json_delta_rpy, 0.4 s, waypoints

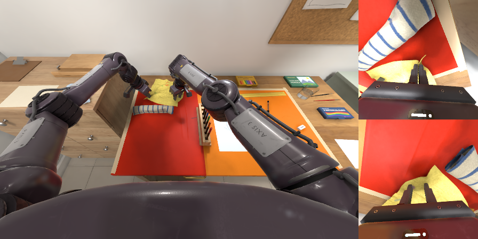R 683 13 766, 19 14 -97, -60 80 0, 30. L 680 198 783, 26 -21 -94, 64 77 0, 2. Base. Head 0 56. Camera 127 3 1334, 56 0 -83, 0 -100 0

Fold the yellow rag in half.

{"right": {"position": {"x": 7.6, "y": -2.6, "z": -1.7}, "rotation": {"roll": 0.1, "pitch": -0.1, "yaw": 0.0}}, "left": {"position": {"x": 0.5, "y": -0.7, "z": -0.1}, "grip": 0.00}, "base": {"forward": 0.2, "left": -0.1, "turn_left": 0.0}, "head": {"pan": -0.1, "tilt": 0.0}}
